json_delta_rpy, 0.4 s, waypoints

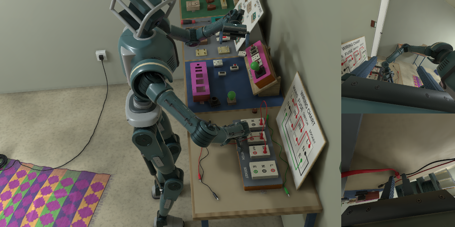R 313 -182 841, -55 45 -71, -64 -77 1, 21. L 431 59 1230, -15 -99 -7, -98 14 14, 110. Base. Camera 200 -1568 2320, -5 73 -68, 100 -2 -9

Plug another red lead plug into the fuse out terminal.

{"right": {"position": {"x": -2.7, "y": 0.2, "z": -8.1}, "rotation": {"roll": -0.1, "pitch": -0.1, "yaw": 0.0}}, "left": {"position": {"x": -0.3, "y": 0.1, "z": -0.2}}, "base": {"forward": 0.1, "left": 0.0, "turn_left": 0.0}}
